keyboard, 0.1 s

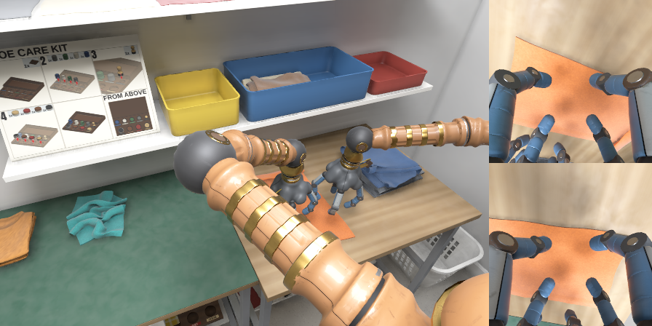R 327 830 800, -10 99 6, -28 3 -96, 84, tips 0 -52 179, 52 0 179, 0 52 179, -52 0 179. L 164 829 743, 9 99 10, -100 9 1, 85, tips 0 52 179, 52 0 179, 0 -52 179, -52 0 179. Base. Camera 920, 0 64 77, 100 -1 0

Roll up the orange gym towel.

R> d1 f3 s7 k1 e1 l1 x1 L> d4 f3 s7 k1 e3 j1
